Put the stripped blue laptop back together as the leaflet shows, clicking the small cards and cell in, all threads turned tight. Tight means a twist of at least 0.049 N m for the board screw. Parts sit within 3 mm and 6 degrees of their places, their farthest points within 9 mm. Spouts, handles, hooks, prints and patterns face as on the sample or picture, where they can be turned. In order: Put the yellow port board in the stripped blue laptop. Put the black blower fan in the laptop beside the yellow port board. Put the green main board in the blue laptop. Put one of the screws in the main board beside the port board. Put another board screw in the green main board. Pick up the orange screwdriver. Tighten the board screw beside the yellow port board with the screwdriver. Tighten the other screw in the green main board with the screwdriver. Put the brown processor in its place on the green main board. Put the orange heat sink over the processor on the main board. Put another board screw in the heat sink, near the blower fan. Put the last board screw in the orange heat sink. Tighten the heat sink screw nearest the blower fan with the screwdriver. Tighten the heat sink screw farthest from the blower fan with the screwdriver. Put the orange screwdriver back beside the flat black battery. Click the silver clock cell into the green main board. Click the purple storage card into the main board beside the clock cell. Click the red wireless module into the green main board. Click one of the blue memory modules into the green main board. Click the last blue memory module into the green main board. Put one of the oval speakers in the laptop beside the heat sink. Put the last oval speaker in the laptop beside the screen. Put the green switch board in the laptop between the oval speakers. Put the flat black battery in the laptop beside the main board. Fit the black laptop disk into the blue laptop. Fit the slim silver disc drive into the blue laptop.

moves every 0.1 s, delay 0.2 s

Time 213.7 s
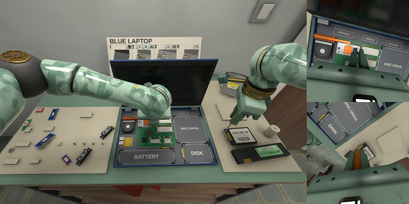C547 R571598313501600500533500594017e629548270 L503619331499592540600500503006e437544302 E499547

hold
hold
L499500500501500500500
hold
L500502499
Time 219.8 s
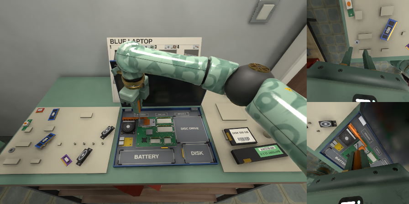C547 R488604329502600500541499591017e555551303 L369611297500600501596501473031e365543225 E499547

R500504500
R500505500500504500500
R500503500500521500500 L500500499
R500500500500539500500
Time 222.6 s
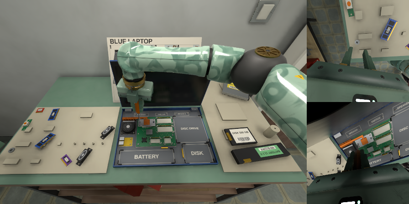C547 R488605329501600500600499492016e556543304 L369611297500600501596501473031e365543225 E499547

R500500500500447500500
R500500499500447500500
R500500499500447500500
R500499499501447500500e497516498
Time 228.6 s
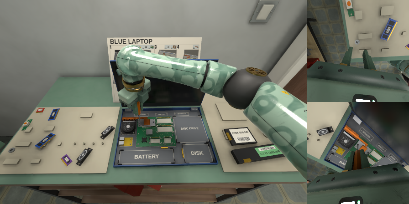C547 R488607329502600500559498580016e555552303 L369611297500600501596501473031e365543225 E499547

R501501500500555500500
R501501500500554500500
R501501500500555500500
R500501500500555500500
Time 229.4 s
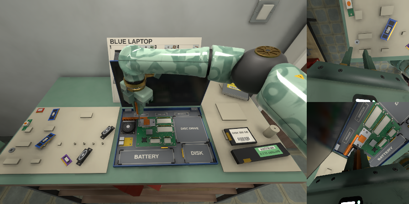C547 R488607330501600500569499427016e556541304 L369611297500600501596501473031e365543226 E499547

hold
hold
R500497499501495500500
R500494499501487500500
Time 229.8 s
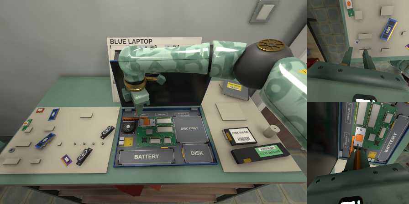C547 R488607330501600500545500411016e556539304 L369611297500600501596501473031e365543225 E499547

R500494500500470500500
R500497500499455500500
R500499500500448500500
R500500500500446500500
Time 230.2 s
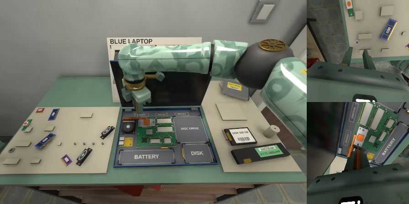C547 R488605329501600501564500423016e556539304 L369611297500600501596501473031e365543225 E499547

R500499500500446500500
R499499500500447500500
R499500499500447500500
R500500499500446500500e498516498
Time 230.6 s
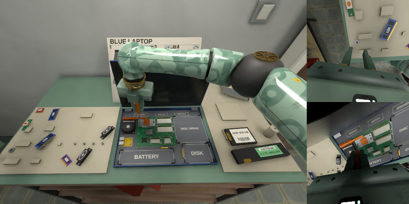C547 R488605329502600500600498492016e556545304 L369611297500600501596501473031e365543225 E499547

R500499499500447500500
R500499499501447500500
R500500499501447500500
R500500499500446500500
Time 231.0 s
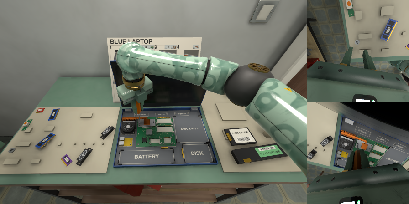C547 R488605329502600499575498566016e555552303 L369611297500600501596501473031e365543225 E499547

R499499499500447500500
R500500499500447500500e497515497
R500500499500447500500
R501501499500450500500
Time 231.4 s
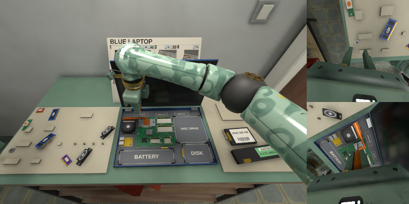C547 R487605329503600501505499600016e555556302 L369611297500600501596501473031e365543225 E499547

R501504499500469500500
R500506500500493500500
R500504500500521500500
R500501500501543500500
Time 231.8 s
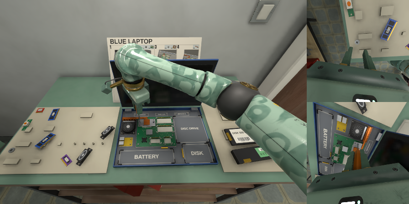C547 R488606328502600501442501582016e554562301 L369611297500600501596501473031e365543225 E499547

R500500500501553500500e502491503
R500500500500555500500
R501500501499555500500
R501500500500555500500
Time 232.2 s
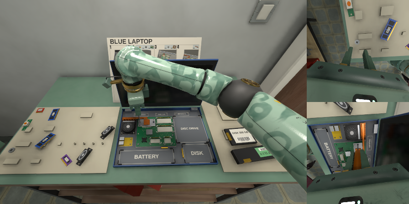C547 R487607329503600501480499598016e554559302 L369611297500600501596501473031e365543225 E499547

R501500500500555500500
R501500500500555500500
R501500500500555500500e501489502
R500500500500554499500
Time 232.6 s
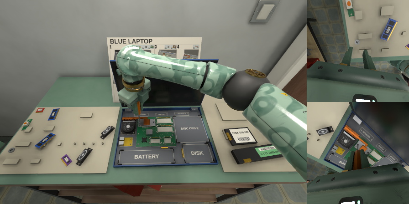C547 R488606329502600500559498581016e555553303 L369611297500600501596501473031e365543225 E499547

R500501500500555500500
R501501500500555500500
R501501499500555500500
R501501499500555500500
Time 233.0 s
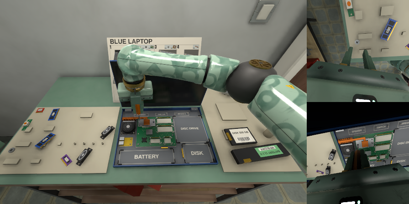C547 R488607329502600500600498501016e556548304 L369611297500600501596501473031e365543225 E499547

R500501499500555500500e499489501
R500501499500551500500
R500501500500532500500
R500501500500511500500
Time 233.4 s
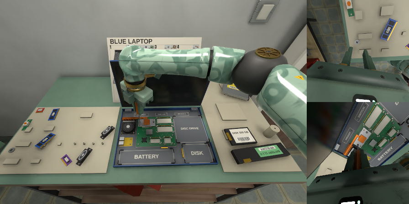C547 R488607329501600500568500427016e556542304 L369611297500600501596501473031e365543225 E499547

hold
hold
R500497500500494500500
R500493500500487500500
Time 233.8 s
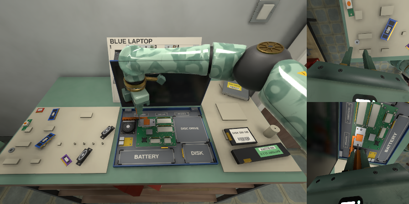C547 R488606329501600500545500411016e556540304 L369611297500600501596501473031e365543225 E499547

R500493500500471500500
R500497499500455500500
R500500500500448500500
R500500500500447500500
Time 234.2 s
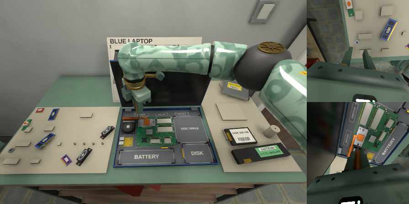C547 R488605329501600500564499423016e556540304 L369611297500600501596501473031e365543225 E499547

R500499500500447500500
R499499499500447500500
R499500499500446500500
R500500500500446500500
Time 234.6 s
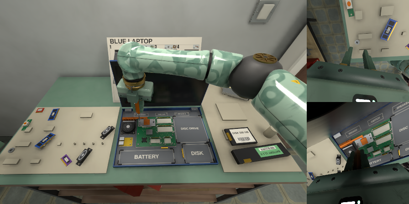C547 R488605329502600499600498491016e556546304 L369611297500600501596501473031e365543225 E499547

R500500499500447500500e498516497
R500499499500447500500
R500500499500447500500
R500500499500447500500
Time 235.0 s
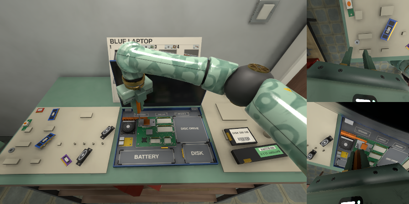C547 R488605329503600500575498566016e555552303 L369611297500600501596501473031e365543225 E499547

R500500499500446500500
R500499499500447501500
R500500499500447501500e498516496
R500501499501450500500
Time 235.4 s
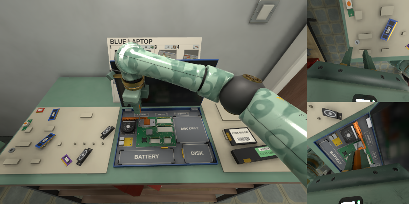C547 R488605329503600500505500600016e554558302 L369611297500600501596501473031e365543225 E499547

R500504499501469500500
R500506500500493500500
R501504500500521500500
R500501500500543500500
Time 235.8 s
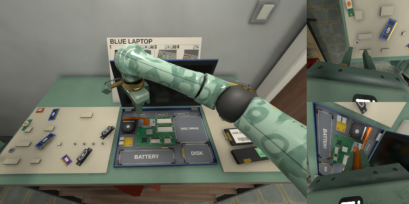C547 R487606328502600501442500582016e553563301 L369611297500600501596501473031e365543225 E499547

R500500500500553500500
R500500500500555500500e501490503
R501500501500555500500
R501500501500555500500
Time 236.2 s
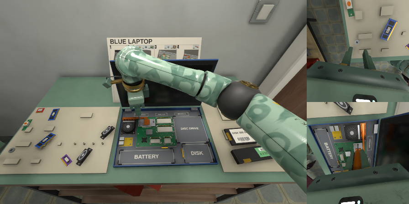C547 R487607329503600501491500600016e554560302 L369611297500600501596501473031e365543225 E499547

R501500500500555500500
R501500500500554500500
R501500500500555500500
R501500500500555499500e501490502
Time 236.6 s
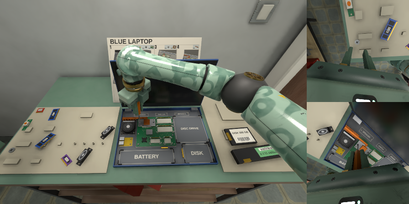C547 R488607329502600500567499574016e555555303 L369611297500600501596501473031e365543225 E499547

R501500500500555499500
R501500500500554500500
R501501500500555500500
R501501499500555500500
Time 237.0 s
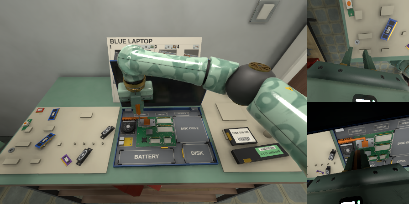C547 R488606329502600499600498501016e556550304 L369611297500600501596501473031e365543225 E499547

R500501499500555499500
R500501499500551499500
R500501500500532500500
R501501500500511500500
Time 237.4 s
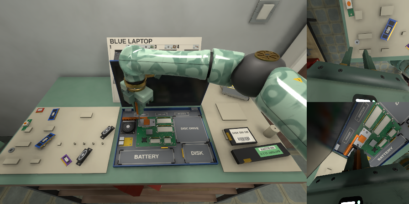C547 R488607329500600500576500435016e557543304 L369611297500600501596501473031e365543225 E499547

hold
hold
R500497500500494500500
R500493500500487500500
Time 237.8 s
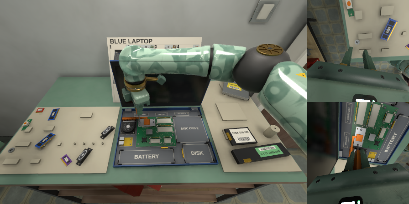C547 R488606329501600500545500411016e556541304 L369611297500600501596501473031e365543225 E499547

R500493500501471500500
R500497499501455500500
R500499499500447500500e499517499
R500500500500447500500
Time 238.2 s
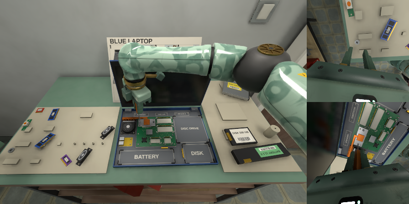C547 R488605329501600500564500423016e557541304 L369611297500600501596501473031e365543225 E499547

R500500500500447500500
R499500500500447500500
R499499500500447500500
R500500499500446500500
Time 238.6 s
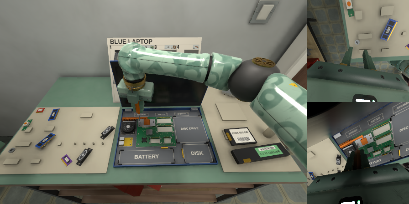C547 R488605329501600500600499491016e556548304 L369611297500600501596501473031e365543225 E499547

R500500499500447500500
R500499499501447500500e497515498
R500500499501447500500
R500500499500446500500
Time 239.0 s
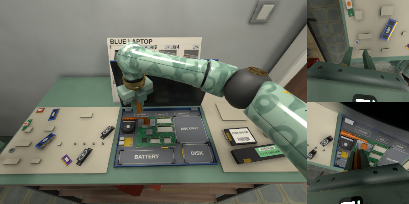C547 R488605329502600499575499566016e555553303 L369611297500600501596501473031e365543225 E499547

R500499499500446500500
R500500499500447500500
R500500499500447500500
R500501499501450500500e496515495
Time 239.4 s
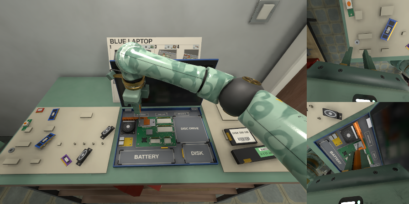C547 R488605329502600500505500600016e554559302 L369611297500600501596501473031e365543225 E499547

R500504499501469500500
R500506500500493500500
R500504500500521500500
R500502500500544500500
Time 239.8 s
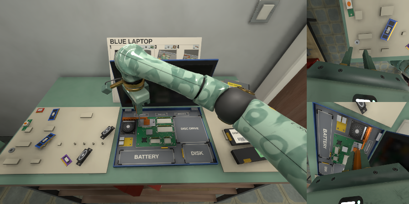C547 R487605328502600501444500583016e553565300 L369611297500600501596501473031e365543225 E499547

R501500500500553500500
R501500500500554500500
R501500500500555500500e502491503
R500501500500555500500
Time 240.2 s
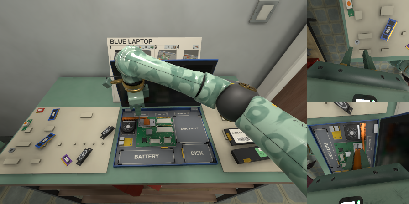C547 R487607329503600501491500600016e554561301 L369611297500600501596501473031e365543225 E499547

R501501500500555500500
R501501500500555500500
R501501500500555500500
R501501500500554499500
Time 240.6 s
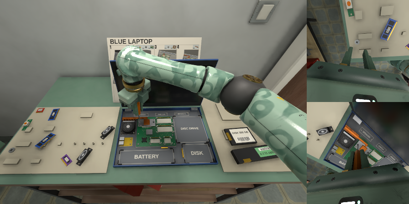C547 R488607329502600500567498574016e555557303 L369611297500600501596501473031e365543226 E499547

R501501500500555500500
R501501500500555500500e500491502
R501501500500555500500
R501501500500554500500
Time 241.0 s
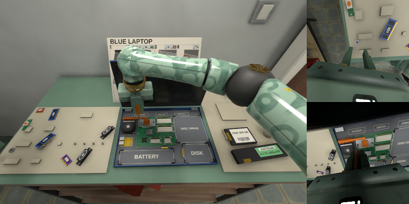C547 R488607329502600500600498501016e556550304 L369611297500600501596501473031e365543226 E499547

R501501500500555500500
R500501499500551500500
R500501499500532499500
hold
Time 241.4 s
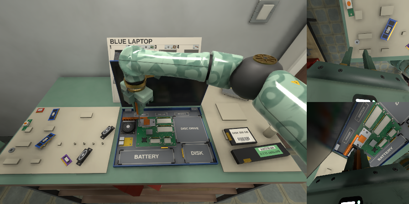C547 R488607329501600500568500427016e557545304 L369611297500600501596501473031e365543226 E499547

R500501500500501500500
hold
hold
R500497500500495500500
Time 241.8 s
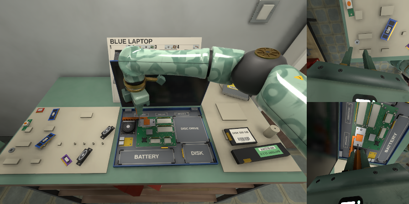C547 R488607329501600501545500411016e556543304 L369611297500600501596501473031e365543225 E499547

R500494500500487500500
R500494500500470500500
R500497499500455500500
R500499500500448500500
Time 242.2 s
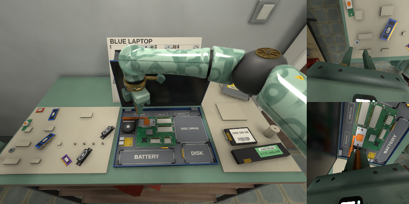C547 R488606329501600500553500415016e557543304 L369611297500600501596501473031e365543225 E499547

R500500500500447500500
R500499500500446500500e498516498
R500499500500446500500
R500500499500447500500
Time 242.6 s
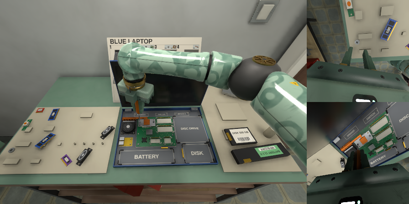C547 R488605329501600500596499471016e556547304 L369611297500600501596501473031e365543225 E499547

R500500499500447500500
R499499499500447500500
R500499499500446500500
R500500499501447500500
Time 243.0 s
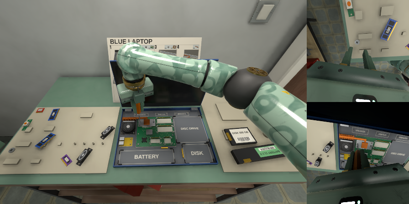C547 R488605329502600499587498549016e555554303 L369611297500600501596501473031e365543225 E499547

R500500499501447500500e497516497
R500500499500447500500
R500500500500446500500
R500500500500447500500
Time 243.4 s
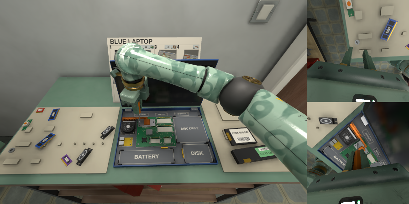C547 R487605329503600501525499597016e554559302 L369611297500600501596501473031e365543225 E499547

R500501499500450500500
R500503499500469500500
R501506499500493500500
R501504500500522500500e501502499
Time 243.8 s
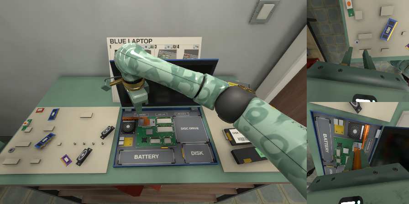C547 R487605328503600501457501590016e553564300 L369611297500600501596501473031e365543225 E499547

R501502500501544500500
R500501500501553499500
R500501501500554500500
R501501501500554500500
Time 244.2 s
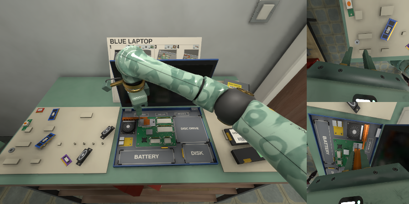C547 R487607328502600501471500596016e553564300 L369611297500600501596501473031e365543225 E499547

R501501501500554500500e503491503
R501501500500555500500
R501501500500555500500
R501501500500555500500
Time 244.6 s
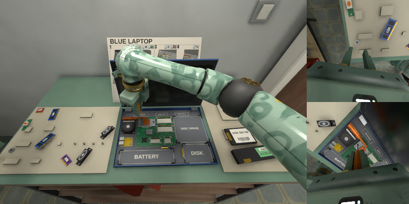C547 R488607329502600500550499586016e554559302 L369611297500600501596501473031e365543225 E499547

R501501500500555499500
R501501500500555499500e502490501
R501501500500555500500
R501501500500555500500
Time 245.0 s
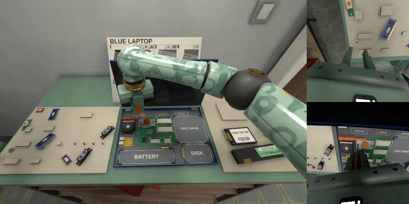C547 R488607329502600500598498521016e556553303 L369611297500600501596501473031e365543225 E499547

R501501500500555500500
R501501499500555499500
R501501499500550499500
R501501499500531500500
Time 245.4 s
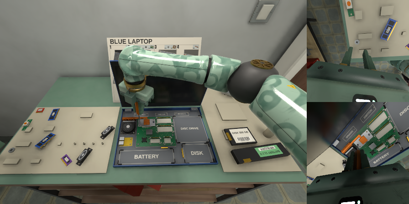C547 R488607329501600500582499442016e557548304 L369611297500600501596501473031e365543225 E499547

R501501500500511500500
hold
hold
R500497499501495499500
